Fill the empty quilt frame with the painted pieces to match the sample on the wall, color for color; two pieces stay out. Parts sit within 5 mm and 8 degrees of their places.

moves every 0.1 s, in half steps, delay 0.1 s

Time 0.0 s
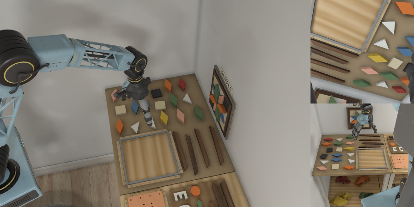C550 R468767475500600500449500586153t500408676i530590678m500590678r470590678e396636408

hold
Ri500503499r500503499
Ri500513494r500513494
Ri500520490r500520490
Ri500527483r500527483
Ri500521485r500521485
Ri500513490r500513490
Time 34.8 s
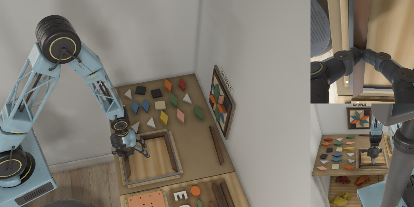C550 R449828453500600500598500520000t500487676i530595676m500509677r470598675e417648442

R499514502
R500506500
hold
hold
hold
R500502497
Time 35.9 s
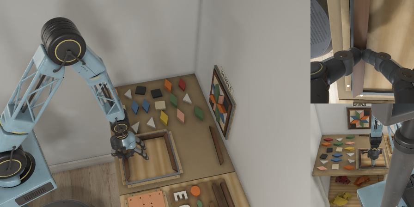C550 R449831453500600500598500519000t500487676i530595676m500509677r470598675e420650443

R500508500
R500506500
R504504501
R507502500
hold
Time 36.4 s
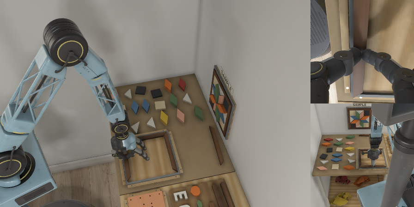C550 R449833453500600500598500519000t500487676i530595676m500509677r470598675e421651443

hold
R500502500
R500504500
R500506500
R500506500
R498506499
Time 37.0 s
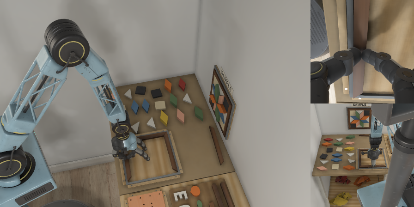C550 R450834453500600500598500519000t500487676i530595676m500509677r470598675e422652443

R497506500
hold
hold
R498500499
hold
hold
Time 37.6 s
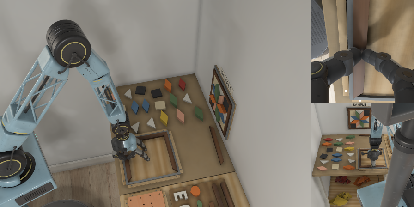C550 R449835453500600500598500519000t500487675i530595676m500509678r470598675e423653444

hold
Rt500504498i500503499m500492496r500502499
Rt500498499i500514493m500501498r500512493
Rt500491500i500521488m500510500r500516490
Rt500488501i500516490m500513501r500522485
Ri500515488r500515489
Ri500511491r500510492
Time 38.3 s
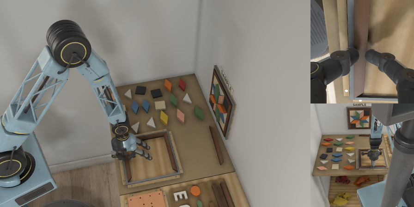C550 R449835453500600500598500519013t500481675i530613666m500517677r470615665e423653444

hold
Ri500504497
hold
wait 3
R500494500
R500482500
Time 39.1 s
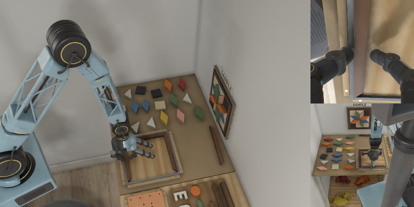C550 R449835453500600500598500519024t500475676i530625657m500522678r470624658e423653444

R504470501
R512462501
R528468506499500502500
R552482511499500504500
R573496516498502506500
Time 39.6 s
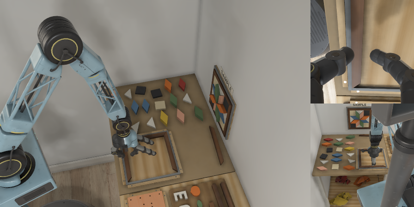C550 R452828453500600500598500519024t500475676i530625657m500522678r470624658e418648442

R591500517498502506500
R601500522500502507500
R603500521499502509500
R605500520498502509500
R603500521498502506500
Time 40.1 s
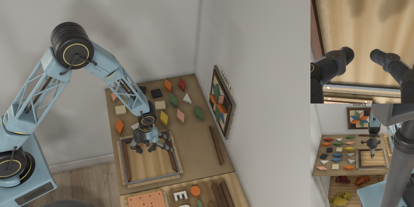C550 R475827458492600499598508517024t500475676i530625657m500522678r470624658e427656444

R603500521499502504500
R603500521500502507500
R605500520500502507500
R605500520500502507500
R602500520501502506500
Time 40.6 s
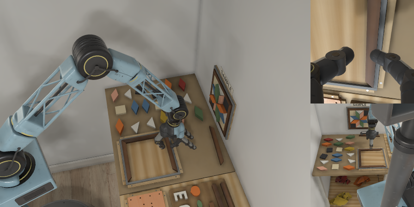C550 R503827464485599497598515516024t500475676i530625657m500522678r470624658e440671446

R602500520499502504500
R597506519499502504500
R587514519499502504500
R568522515499502504500
R546528509500502503500
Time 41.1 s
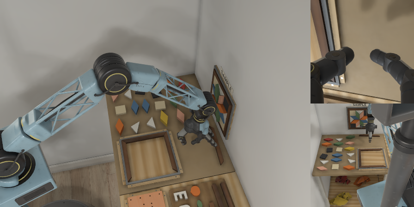C550 R529828469479598497597522514024t500475676i530625657m500522678r470624658e453692447

R524524505
hold
R502500501
hold
hold
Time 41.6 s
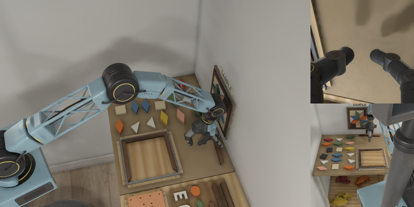C550 R535832471477597497596523513024t500475676i530625657m500522678r470624658e457702447

R502504501
R502506501
R502510501
R500512500
R500510500
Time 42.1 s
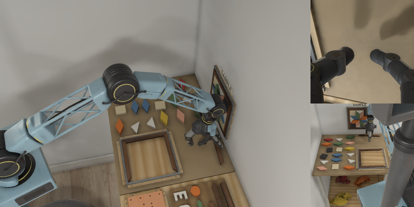C550 R536834471477597497596523513024t500475676i530625657m500522678r470624658e458703447

R498506499
R491500498499500504500r500502498
R482494497500500507500
R471488496499500512500
R458484494497500518500
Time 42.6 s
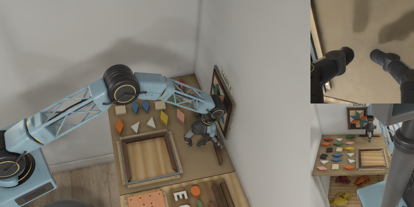C550 R534834471475597497596525513024t500475676i530625657m500522678r470625657e458703447

R452482495497500520500r500501499
R452482495497500520500r500501499
R453482493497500518500
R452486495498500516500
R449492495r500501499
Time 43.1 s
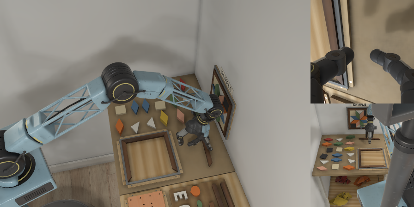C550 R522830469461592495591539512024t500475676i530625657m500522678r470624657e457700447

R446498493
R444498491r500498501e478462509
R449500492r500501499
R462500494
R474500495r500503498
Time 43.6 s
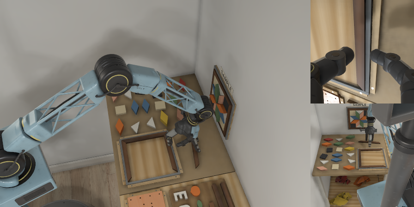C550 R508829467458591495590542512024t500475676i530625656m500522678r470622660e452691448

R487500498r500503497
Rr500502498
Rr500501499
R500500500499500502500
hold
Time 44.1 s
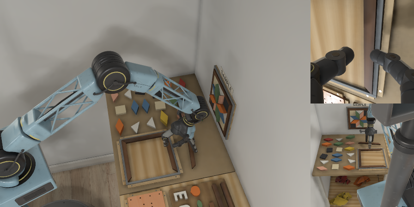C550 R504829467458590494590543512024t500475676i530625656m500522678r470625657e451688448

Rt500502500m500498500
R500490500t500506500m500495500
R500476500
R503460500501500498500t500502499i500499501m500497499
R510454500501500496500t500505498i500496504m500493497r500496503
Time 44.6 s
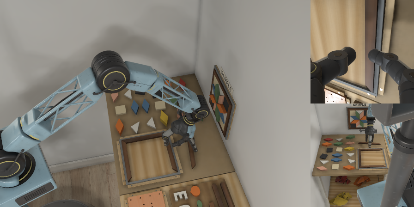C550 R504826467457590494589543512017t500479676i530625657m500519678r470625657e450687448

R525466503501500488500t500501500i500499500m500499500r500499500
R538484506501500481500t500503499i500499501m500496499r500499501
R551494508505500474500t500505498i500495504m500494498r500496504
R561496508505500466500t500507498i500492506m500491497r500493506
R566498508504500464500t500498501i500503498m500504502r500502498
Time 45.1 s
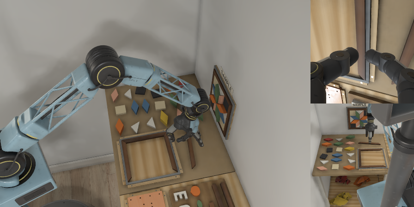C550 R512820468469595496594531513007t500483675i530622659m500513676r470622659e447681447

R563498509503500465500
R555502506504500471500r500506495
R544506505503500475500
R528524503503500482500
R513540502
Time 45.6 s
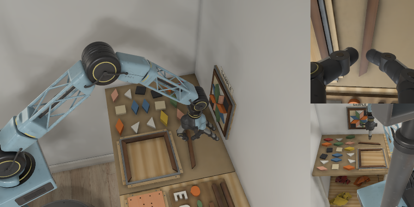C550 R528820470496600499599504513011t500482675i530624657m500516678r470625657e444677448

R504544501
R500534500
R498518499500500497500
hold
hold
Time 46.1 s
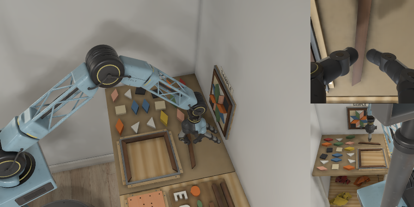C550 R530829470500600500599500513012t500482675i530624657m500516678r470625657e446682449

hold
R500506500500504500500
R503516500500508500500
R503524500500508500500
R503524500500506500500
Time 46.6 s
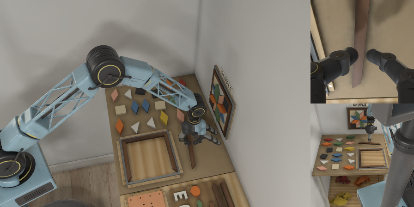C550 R530831470500600500600500509012t500482675i530624657m500516678r470625657e447683449

R502522501
R500520500
R500516500
R500510500
hold
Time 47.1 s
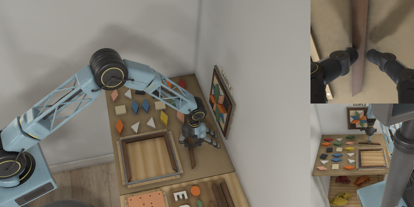C550 R530836470500600500600500508012t500482675i530624657m500516678r470625657e449687450

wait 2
Rt500502500m500497500
Rt500504500m500496500
Rm500495500
Rt500504500m500495500
Rt500504500m500495500
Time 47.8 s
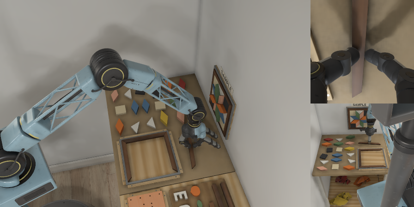C550 R530837470500600500600500508006t500484675i530624657m500513678r470625657e449687450

Rt500504500m500495500
Rt500504500
Rt500501500m500498499
Rt500503498i500497503m500494497r500497503
Rt500506497i500493506m500490495r500493506
Rt500507497i500493506m500488495r500493506
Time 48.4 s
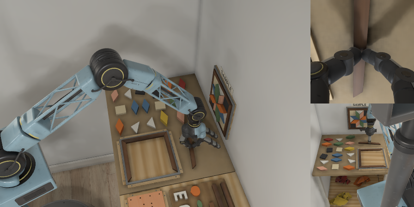C550 R530836470500600500600500508000t500487676i530624657m500509678r470624657e449687450

Ri500492506r500492506
Ri500492506r500492506
Ri500492506r500492506
Ri500492505r500492505
R500494500i500492505r500492505
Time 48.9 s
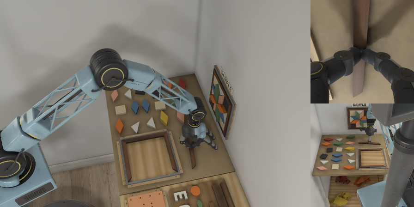C550 R530837470500600500600500508000t500487676i530612667m500508678r470612667e449687450

R500482500i500492505r500493504
R498468499500498500500i500492504r500493504
R494456495500494500500
R484458488500484500500r500495502
R471474476500468500500i500496502
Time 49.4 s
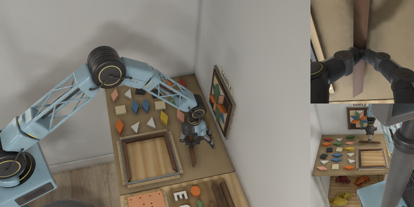C550 R530831470500600500600500510000t500487676i530599674m500508678r470601674e447683449

R454490464502454501500i500496502r500496501
R441498455500444503500r500496502
R435498450499438502500
R432498448500436500500
R432500448500436500500
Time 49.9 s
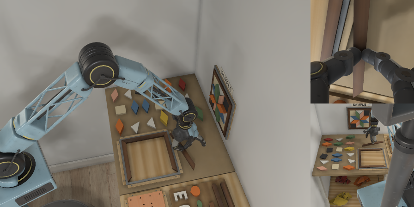C550 R518827460500600500586500551000t500487676i530595676m500508678r470595676e443671438

R432500448500438503500
R431500449500438503500
R430500446499436502500
R430498446499436502500
R432500448499438502500
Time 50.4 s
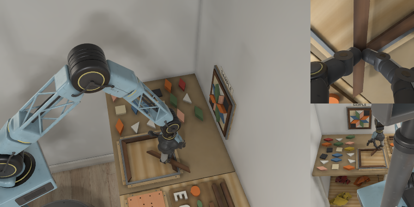C550 R499827446501600500543500590000t500487676i530595676m500508678r470594677e439661423

R435500450502440501500
R440500453502440501500
R450500461499450502500
R465504474499464502500
R481510486499480502500
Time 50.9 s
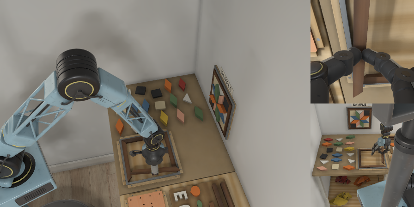C550 R483827433500600500489500599000t500487676i530595676m500508678r470594677e435655410

R490518493499492502500
R497518498
hold
hold
hold
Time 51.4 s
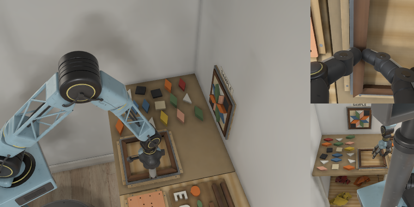C550 R480831431500600500480500598000t500487676i530595676m500508678r470594677e437656409

R502500501
R503502500
hold
hold
R500502500
R500506500
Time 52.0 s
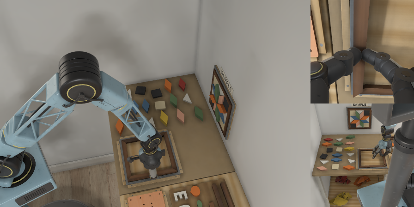C550 R480831431500600500480500598000t500487676i530595676m500508678r470594677e437656409

R500508500
R500508500
R499506502
R498504506
R497500508
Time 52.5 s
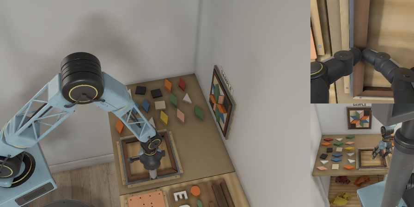C550 R480833431500600500480500598000t500487676i530595676m500508678r470594677e438658410

hold
R500500500
R500504500
R500506500
R500506500
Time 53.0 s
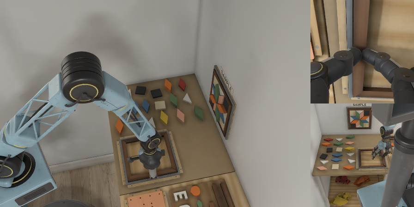C550 R480833432500600500480500598000t500487676i530595676m500508678r470594677e438658411

R501506498
R500506497
R500504497
hold
hold
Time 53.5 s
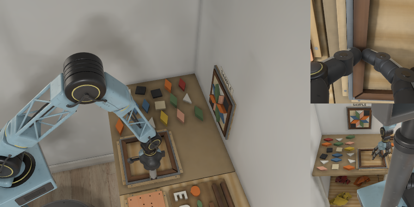C550 R480835432500600500480500598000t500487676i530595676m500508678r470594677e439659411

hold
R500502500t500505497i500502499m500492495r500503498
Rt500495499i500514492m500504498r500515492
Rt500484500i500524486m500518500r500524485
Rt500481501i500521486m500522501r500521486
Ri500514489r500515489
Ri500505496
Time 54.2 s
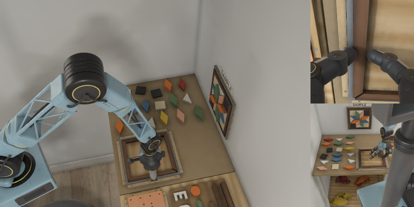C550 R480835432500600500480500598024t500475676i530617663m500522678r470615664e439659411

Rt500496500r500506496
hold
Ri500505496
Ri500504496
hold
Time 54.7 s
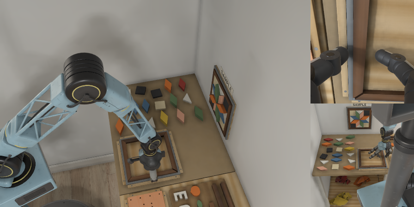C550 R480835432500600500480500598041t500467676i530622660m500530678r470624658e440659411

Rr500502498
R500492500
R498482499
R499470504
R501464513500496500500
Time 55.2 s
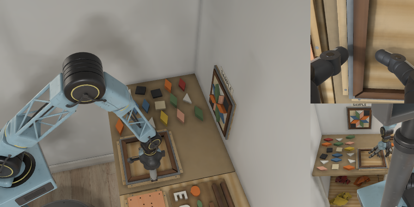C550 R480833432500600500480500598041t500467676i530624657m500531678r470623659e438658410

R504468532501486498500
R507482555501476498500
R508494578501468498500
R508502598501462498500
R511500607502458497500
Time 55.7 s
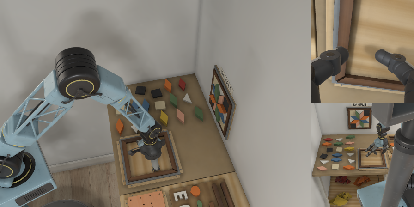C550 R481827443501600500465500594041t500467676i530625657m500531678r470623659e435655413

R511500610504458495500
R511500610504458495500
R510500611504458495500
R510500609502458497500
R510500609504458498500
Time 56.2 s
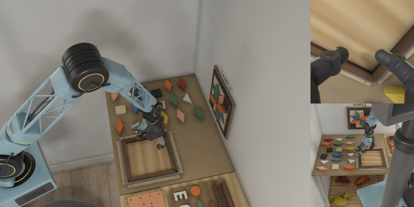C550 R484827472504600503432500573041t500467676i530625657m500531678r470623659e439660424

R511500610505458496500
R511500610505460496500
R511500610504460498500
R511500610506458499500
R511500610507458498500
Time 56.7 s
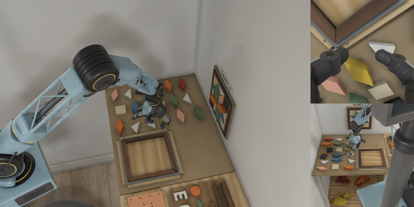C550 R487827502503600507409500542041t500467676i530625657m500531678r470623659e444670432

R511500610507458498500
R510500609506460499500
R512500603506460499500
R509500586506464499500
R506500564504474498500
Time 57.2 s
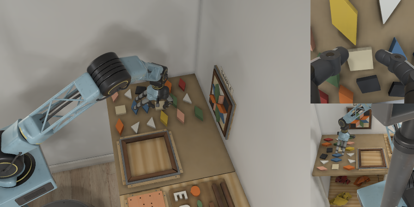C550 R489827530500599512400499504041t500467676i530625657m500531678r470623659e451685441

R503504540503484500500
R500508520503492500500
R502510504
hold
hold
